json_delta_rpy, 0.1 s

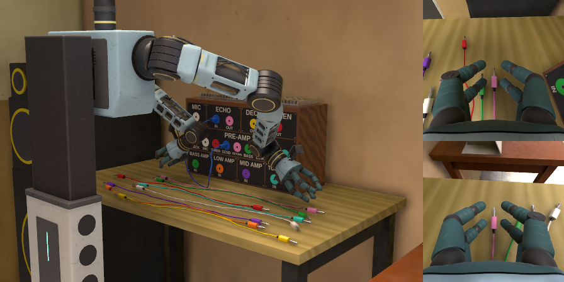R 485 -428 63, 7 -81 -58, -100 -8 0, 24, tips 18 -20 131, 19 20 131, -19 20 132, -19 -20 131. L 460 197 76, 7 82 -57, 100 -8 1, 24, tips 19 20 131, 19 -20 131, -19 -20 131, -19 20 131. Base. Camera -915 -1268 511, 73 66 -18, 67 -75 0

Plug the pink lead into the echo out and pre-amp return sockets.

{"left": {"position": {"x": 0.6, "y": 0.2, "z": -1.3}}}
